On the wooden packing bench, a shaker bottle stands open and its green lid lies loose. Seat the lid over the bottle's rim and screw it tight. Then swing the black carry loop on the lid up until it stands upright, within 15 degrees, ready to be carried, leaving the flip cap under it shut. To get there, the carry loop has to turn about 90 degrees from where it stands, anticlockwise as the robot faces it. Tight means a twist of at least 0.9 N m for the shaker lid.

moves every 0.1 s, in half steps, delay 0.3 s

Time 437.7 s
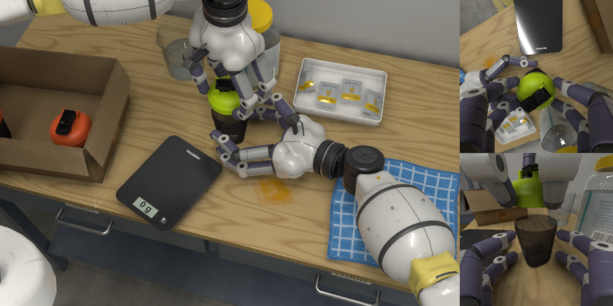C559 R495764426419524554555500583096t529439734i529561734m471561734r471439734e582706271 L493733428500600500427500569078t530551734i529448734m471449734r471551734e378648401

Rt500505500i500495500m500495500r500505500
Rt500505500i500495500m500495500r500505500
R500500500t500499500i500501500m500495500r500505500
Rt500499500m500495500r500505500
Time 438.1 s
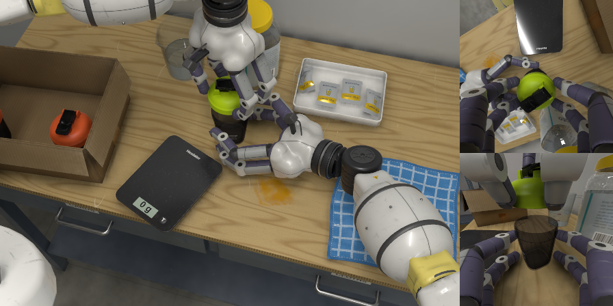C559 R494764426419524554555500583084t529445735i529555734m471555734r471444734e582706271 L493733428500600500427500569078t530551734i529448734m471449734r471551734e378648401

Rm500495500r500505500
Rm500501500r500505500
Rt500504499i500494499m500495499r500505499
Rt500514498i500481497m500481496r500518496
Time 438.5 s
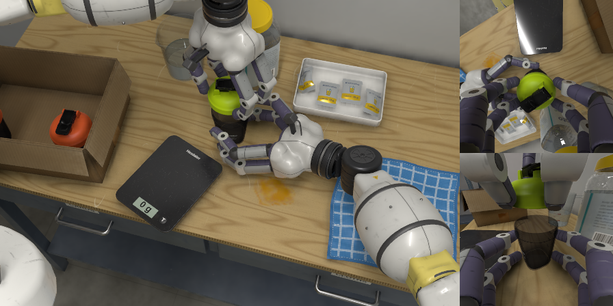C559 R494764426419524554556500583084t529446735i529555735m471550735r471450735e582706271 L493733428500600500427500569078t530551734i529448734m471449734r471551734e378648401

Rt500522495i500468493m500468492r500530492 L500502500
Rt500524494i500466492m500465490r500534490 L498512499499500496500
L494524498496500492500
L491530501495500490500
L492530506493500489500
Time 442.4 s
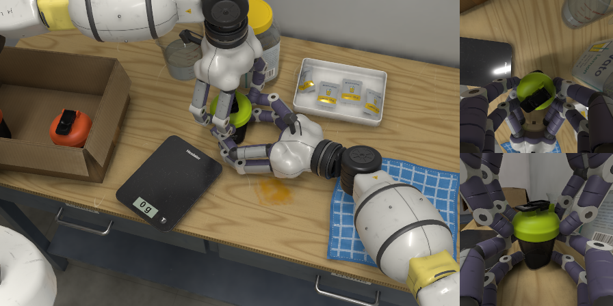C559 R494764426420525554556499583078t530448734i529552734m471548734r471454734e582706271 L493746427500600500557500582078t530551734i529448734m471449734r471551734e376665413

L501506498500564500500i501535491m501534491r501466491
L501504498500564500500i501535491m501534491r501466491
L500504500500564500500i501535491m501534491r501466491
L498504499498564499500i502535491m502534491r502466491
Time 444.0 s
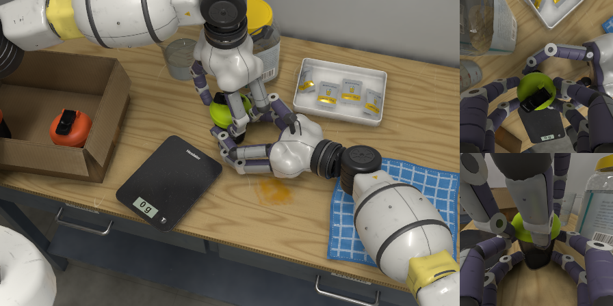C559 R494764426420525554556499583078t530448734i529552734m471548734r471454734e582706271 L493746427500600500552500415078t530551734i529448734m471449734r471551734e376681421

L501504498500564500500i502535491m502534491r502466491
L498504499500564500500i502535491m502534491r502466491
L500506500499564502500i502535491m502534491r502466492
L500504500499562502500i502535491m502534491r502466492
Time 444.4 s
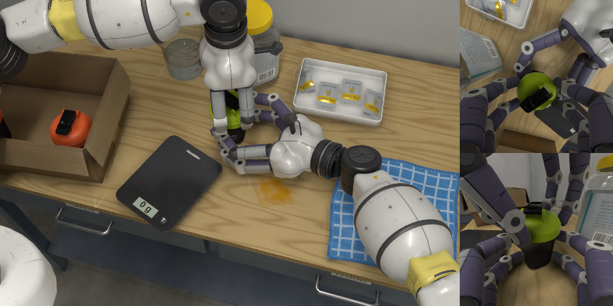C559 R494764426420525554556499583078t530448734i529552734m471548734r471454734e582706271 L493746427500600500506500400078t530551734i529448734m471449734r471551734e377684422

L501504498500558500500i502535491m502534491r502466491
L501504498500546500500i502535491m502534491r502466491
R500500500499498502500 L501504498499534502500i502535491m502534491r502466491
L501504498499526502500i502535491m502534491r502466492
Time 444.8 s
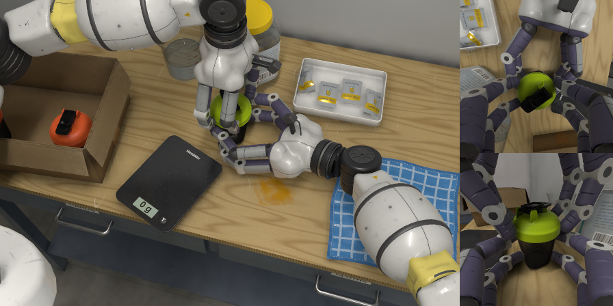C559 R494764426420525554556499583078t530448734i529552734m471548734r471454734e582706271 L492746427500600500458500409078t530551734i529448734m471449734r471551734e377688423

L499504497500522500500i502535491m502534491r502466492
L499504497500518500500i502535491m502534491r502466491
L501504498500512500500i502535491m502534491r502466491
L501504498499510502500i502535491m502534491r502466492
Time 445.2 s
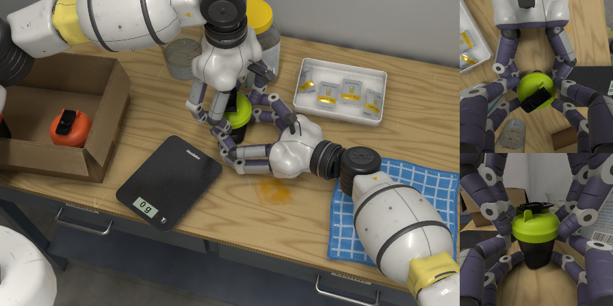C559 R494764426420524555557500582078t530448734i529551734m471547734r471454734e582706270 L493746427500600500436500423078t530551734i529448734m471449734r471551734e378689423

L499504497499512502500i502535491m502534491r502466492
L499504497500512500500t499476495i502535491m502534491r502466491
L498506499500510500500i502535491m502534491r502466491
L498504499500510500500i502535491m502534491r502466491
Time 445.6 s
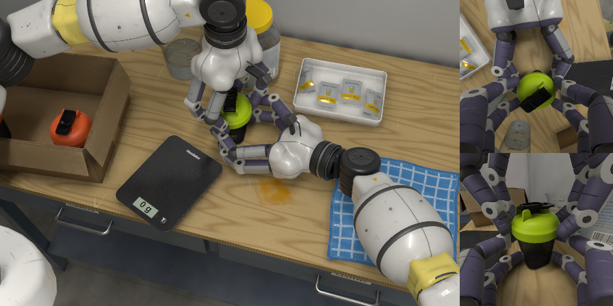C559 R494764426421524556557500582078t530448734i529551734m471547734r471453734e582706270 L493746427500600500431500428078t530551734i529448734m471449734r471551734e378689423

L501504498500512500500i502535491m502534491r502466492
L501506498500512500500i502535491m502534491r502466491
L501504498499512502500i502535491m502534491r502466491
R500500500500500500500t500524494i500469493m500468492r500535489 L500500500500498500500i502535491m502534491r502466491
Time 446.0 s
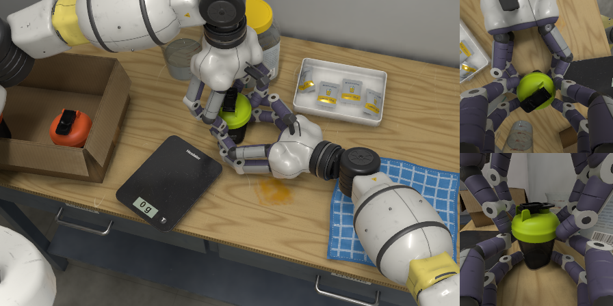C559 R494764426421524556557500582078t530448734i529551734m471547734r471453734e582706270 L492746427500600500428500431078t530551734i529448734m471449734r471551734e378690423

Li502535491m502534491r502466491
Lt499476494i502535491m502534491r502467491
Li502535491m502534491r502467491
Li502535491m502534491r502466491
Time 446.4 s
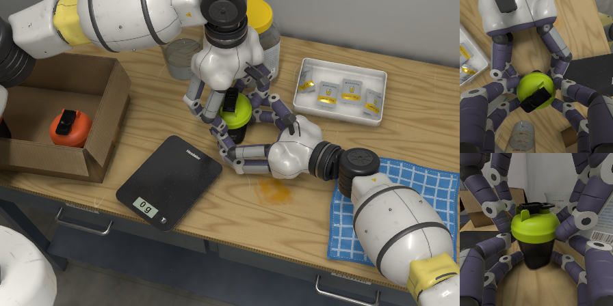C559 R494764427421525556558500581078t530447734i529551733m471547733r471453734e583705269 L493746427500600500426500433078t530551734i529448734m471449734r471551734e378690423

L501500498500504500500i502535491m502534491r502466491
L500500500500510500500i502535491m502534491r502466491
L500500500500516500500i502535491m502534491r502466491
L498500499500518500500i502535491m502534491r502466491
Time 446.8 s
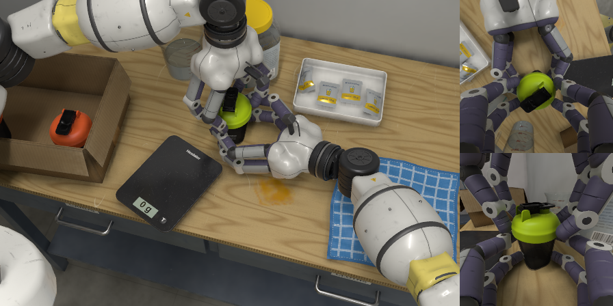C559 R494764427421525556558499581078t530448734i529551734m471547734r471454734e583705270 L493746427500600500427500432078t530551734i529448734m471449734r471551734e378690423

L498500499500516500500i502535491m502534491r502466491
Li502535491m502534491r502466491
Li502535491m502534491r502466491
Li502535491m502534491r502466491
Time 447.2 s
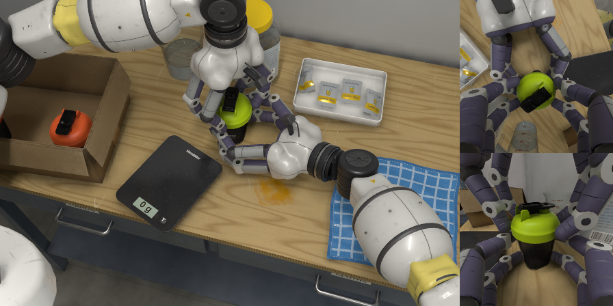C559 R495764427423525558560499580078t530447734i529551733m471547733r471453734e583705269 L493746428500600500423500436078t530551734i529448734m471449734r471551734e378690423

Li503535491m503534491r503466491
Li503535491m503534491r503466491
Li503535491m503534491r503466491
L501500498500506500500t499484497i502523495m502523495r502478495
L501500498500498500500t500496499i500506499m500506499r500495499
L498502499500492500500t500501500i500499500m500499500r500501500
Lt500503500i500497500m500497500r500503500
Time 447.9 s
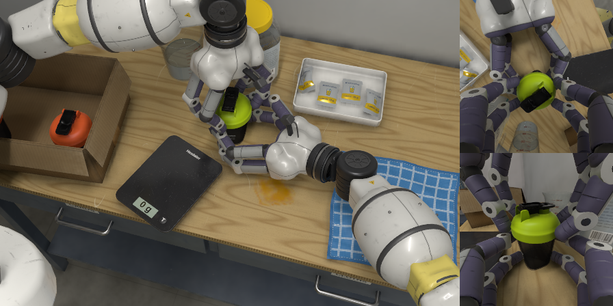C559 R494764427423526559561499579077t530447734i529550733m471546733r471453734e583704268 L493746428500600500422500437078t530551734i529448734m471449734r471551734e378690423

L499496502498500499500t500506500i500494500m500494500r500507500
L500478500498498499500t499507500i500494500m500493500r500507500
L500458500500494500500i500495500
L501450498500492500500t500501500i500499500m500498500r500502500e506466487
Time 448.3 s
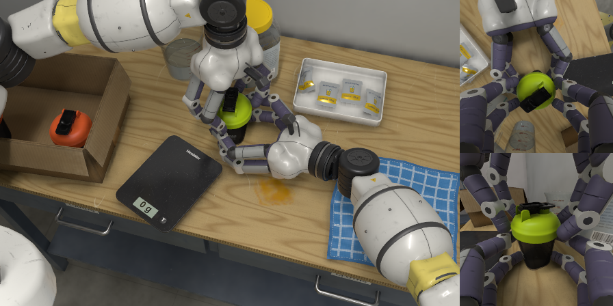C559 R494764427421525556558500581078t530448734i529551734m471547734r471454734e583705270 L492746427500600500426500433084t530554734i529445734m471446734r471553734e378690423

L501454498500492500500e501454484
L499458502500492500500e499452483
L499466502502494501500i500501500e501464485
Le500486494
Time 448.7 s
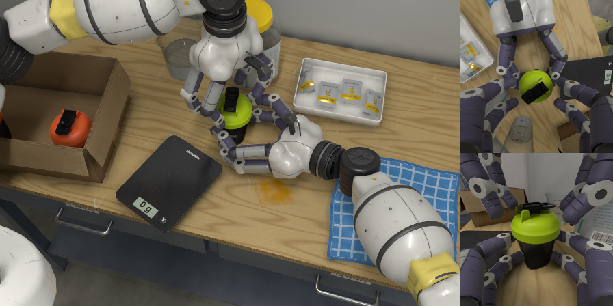C559 R495764427421525556558500582078t530448734i529551734m471547734r471454734e582705270 L493738427500600499429499430094t530559734i529440734m471441734r471559734e379686422

L501498498
L500502500
hold
L501500498500488500500t500492500i500508500m500508500r500492500e496484494
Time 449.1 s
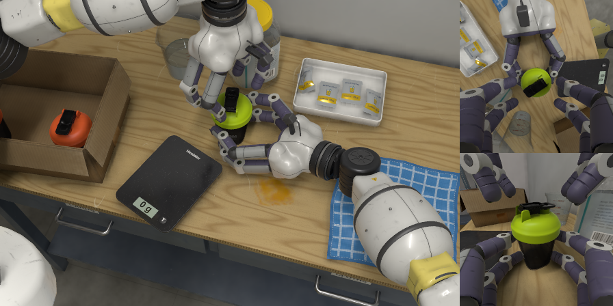C559 R495764426421525556558500582078t530448734i529551734m471547734r471454734e582705270 L493732427500600500431500427093t530559734i529441734m471441734r471559734e379679419

L501500498500452500500t500488500i500512500m500512500r500488500e489442477
L500498500501418498500t500488500i500512500m500512500r500488500e486430472
L499496502501404498500t500489500i500512500m500512500r500488500
L499500504499404497500t500489500i500512500m500512500r500489500
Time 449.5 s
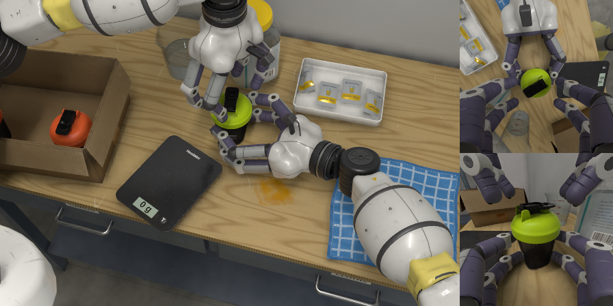C559 R494764427421525556558500582078t530448734i529551734m471547734r471454734e582705270 L493733427500600500437500422085t530555734i529444734m471444734r471556734e379678419

L499502502499406497500t500489500i500512500m500512500r500489500e492476491
L500498500501404498500t500499500i500502500m500502500r500498500
L501496498501406498500t500492498i500512497m500512497r500488497
L499500502500406500500t500496500i500504500m500504500r500496500e496476486
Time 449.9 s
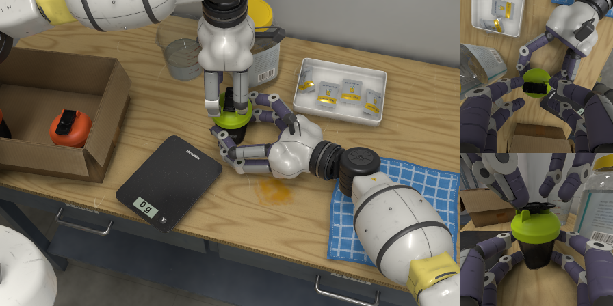C559 R494764427421525556558500582078t530448734i529551734m471547734r471454734e582705270 L493733428500600500505500400054t530539734i529459735m471459734r471541734e377668414

L497500501500404500500t500497501
L500498500501406498500t500499500i500503500m500502500r500498500
L502500507501428498500t500500501i500500501m500499501r500501501e502482488
L504502520500456500500t500495499i500506499m500506499r500494499
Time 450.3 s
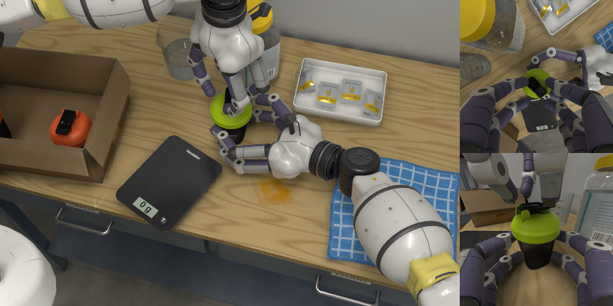C559 R494764427421525556558500582078t530448734i529551734m471547734r471454734e582705270 L492732428500600500571500430039t530532734i529468734m471468733r471532733e376662411

L506502527500474500500t500500501i500498501m500499501r500501501
L505504531500478500500
L504506527500482500500e508516507
L504508518500484500500
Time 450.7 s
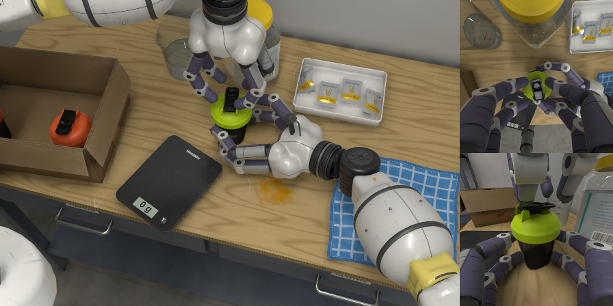C559 R495764426421525556558500582078t530448734i529551734m471547734r471454734e582705270 L493732430500600500596500471035t530531734i529470734m471470734r471531734e377658409

L503516511502490501500
L503524505503496499500
L501520503
hold
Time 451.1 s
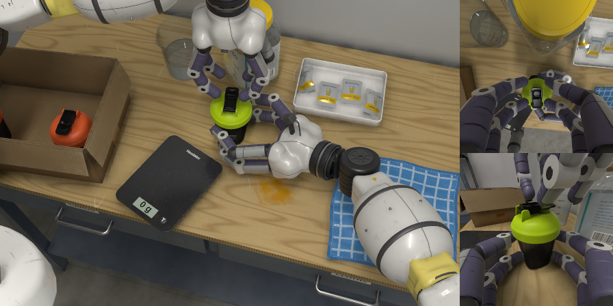C559 R494764427421525556558500582078t530448734i529551734m471547734r471454734e582705270 L494734435500600500599500484039t530532735i529467735m471468735r471533734e380661410

hold
hold
L500502500500498500500t500497500i500503500m500502500r500498500
Rt499524494i501469493m501468492r501534489 Lt500493500i500507500m500507500r500493500
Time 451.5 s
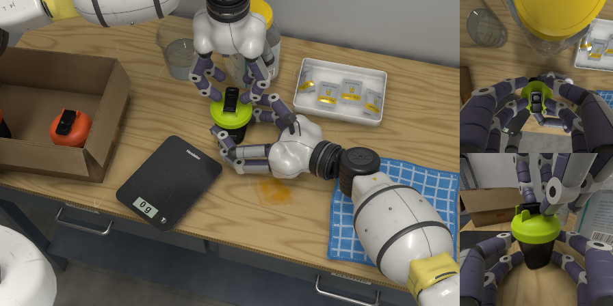C559 R494764426421525556558500582078t530448734i529551734m471547734r471454734e582705270 L494737436500600500599500485039t530532735i529467735m471468735r471533734e379662410

L498500499500498500500t500496499i500505499m500505499r500495499
Lt500495500i500504500m500504500r500496500
Lt500495500i500505500m500505500r500500501
Lr500501500
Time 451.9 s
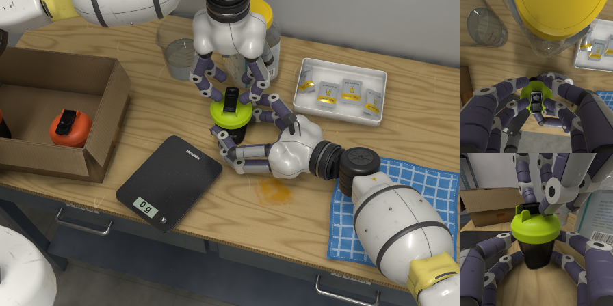C559 R494764426421525556558500582078t530448734i529551734m471547734r471454734e582705270 L494737435500600501599500486030t530527735i529471735m471471735r471529734e379662410

Lt500497500i500505500m500499500
Lt500498499i500503498m500504498r500494498
Lt500495498i500507497m500509497r500489497
Lt500492496i500510495m500514495r500485495
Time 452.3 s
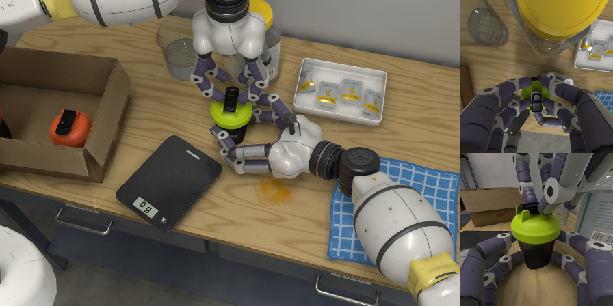C559 R494764426421525556558500582078t529448734i529551734m471547734r471454734e582705270 L494737435500600501599500486021t530523735i529476735m471475735r471529735e379662410

L500496500
L500492500i500505498
L501486498r500487496
L499484496t500501501m500511497
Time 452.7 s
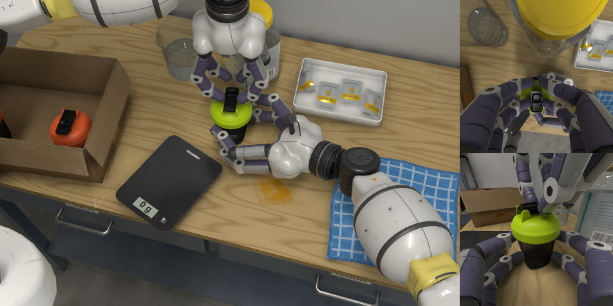C559 R494764426421525556558500582078t529448734i529551734m471547734r471454734e582705270 L494737435500600501599500486005t530516732i529485731m471476734r471527734e379662410

L500486494t500500501m500511496
L500488494
L500492494
hold
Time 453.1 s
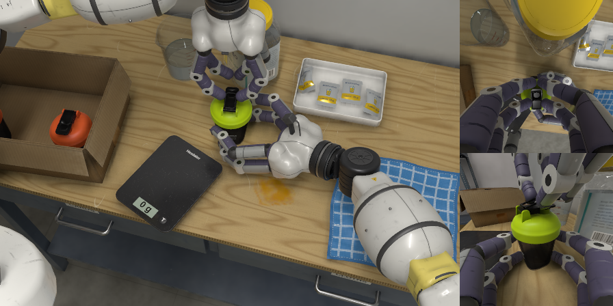C559 R494764427421525556558500582078t529448734i529551734m471547734r471454734e582705270 L494734435500600501599500487000t530514731i529488730m471477733r471525734e379661410

hold
hold
Lt500502500i500498501m500509497r500490497
Lt500508502i500492503m500502499r500497499
Lt500514502i500484504m500494500r500504500
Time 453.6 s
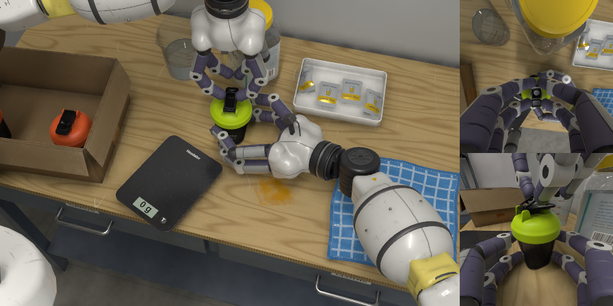C559 R494764426421525556558499582078t529448734i529551734m471547734r471454734e582705270 L494733434500600501599500486000t530514732i529488730m471478733r471525734e379660409

L500502500t500514503i500483504m500492501r500506501
L499506502m500492501r500506501
L501510503m500495501
Lm500498500r500501500
hold
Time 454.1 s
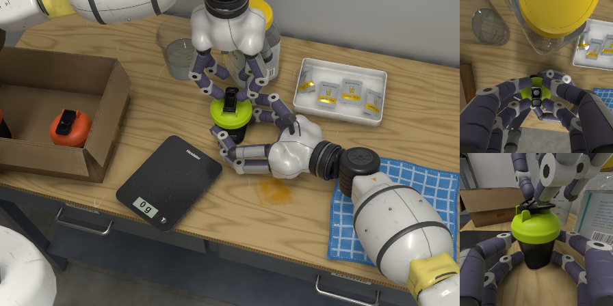C559 R494764426421525556558500582078t529448734i529551734m471547734r471454734e582705270 L494733434500600501599500486027t530527734i529475733m471473734r471528734e379660409

hold
hold
Lt500494499i500505500m500505500r500494500
Lm500510500r500490500
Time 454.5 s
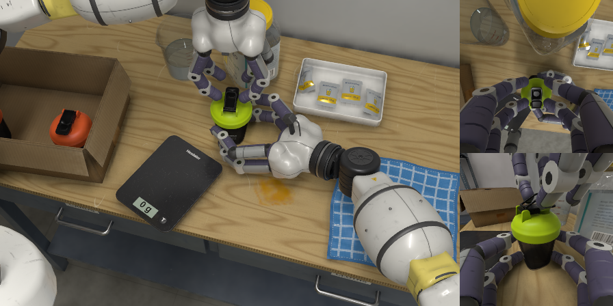C559 R494764427421525556558500582078t529448734i529551734m471547734r471454734e582705270 L494734434500600501599500486035t530530735i529469735m471469734r471531734e379661410

Lt500494500i500505500r500495500
Lt500496500i500505500m500504500r500501500
Lt500496500i500505500m500499500r500501499
Lt500499499i500502499m500503499r500495499
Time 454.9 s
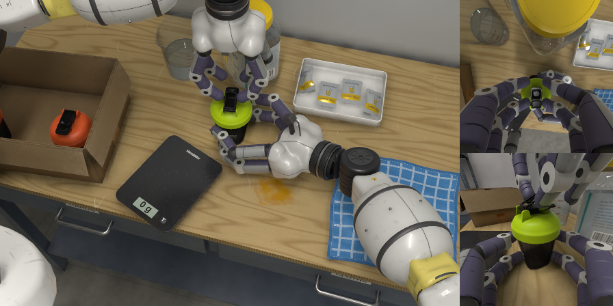C559 R494764427421525556558500582078t529448734i529551734m471547734r471454734e582705270 L494734434500600501599500486026t530525734i529473735m471475734r471525735e379661410

Lt500497499i500504498m500508498r500490498
Lt500495498i500508496m500513496r500486496
L498498499t500493497i500510496m500514495r500485495
L499494496m500514495
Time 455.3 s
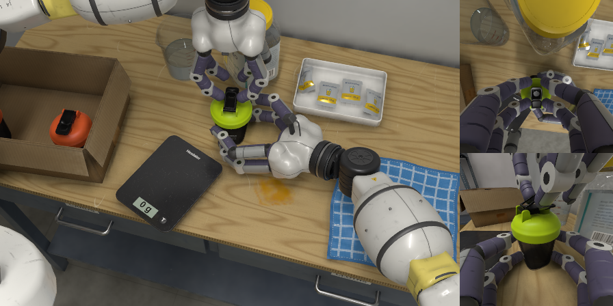C559 R494764426421525556558500582078t529448734i529551734m471547734r471454734e582705270 L494734434500600501599500486018t530521734i529478734m471475735r471526735e379661410

L498490493
L499488489
L498488487
L499490485
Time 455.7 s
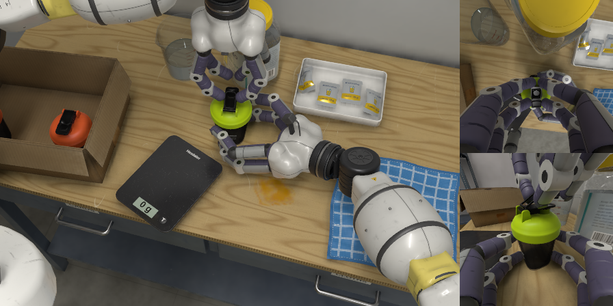C559 R494764426421525556558500582078t529448734i529551734m471547734r471454734e582705270 L494733434500600501599500487002t530515731i529487730m471477734r471525735e379660410

L497492482
L497494482
L499496485
L499498489
